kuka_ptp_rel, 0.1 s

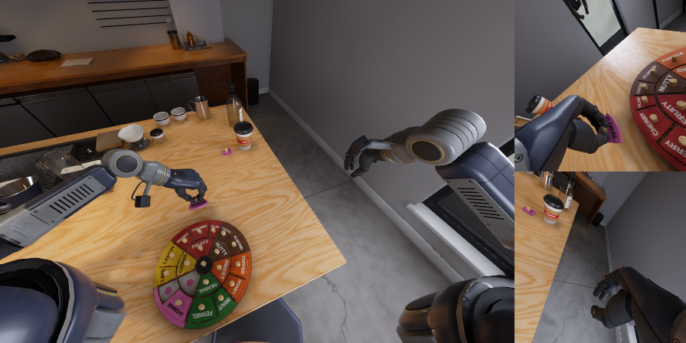R joints 70 79 -66 118 66 -88 40, 450 -266 1152, 0 0 -100, 100 2 0, 15, tips 15 32 124, 24 62 126, 6 61 125, -10 40 66, -21 39 59. L joints 76 78 -94 106 101 -60 -42, 414 223 1027, 1 0 -100, -40 92 0, 6, tips 15 -35 125, 24 -56 125, 6 -56 125, -10 -40 65, -21 -39 58. Torso joints 673. Base. Camera 111 3 1531, 65 2 -76, 3 -100 0

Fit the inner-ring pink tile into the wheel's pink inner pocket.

R: PTP_REL {A1 0.09, A2 -0.25, A3 -0.29, A4 0.06, A5 -0.29, A6 0.19, A7 -0.04}
R: GRIP(14.7)
L: PTP_REL {A1 1.83, A2 -0.42, A3 -0.68, A4 2.90, A5 1.18, A6 -3.12, A7 -5.42}
L: GRIP(0.0)
SET_torso({t1 1.7})
